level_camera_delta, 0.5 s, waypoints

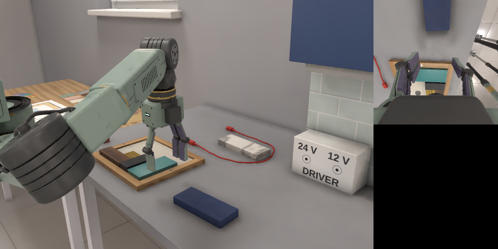R -63 362 760, 0 100 1, -74 0 -67, 75. Base. Camera 442, -1 34 94, 100 4 0

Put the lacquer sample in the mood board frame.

R584517403499495500500 B500500500
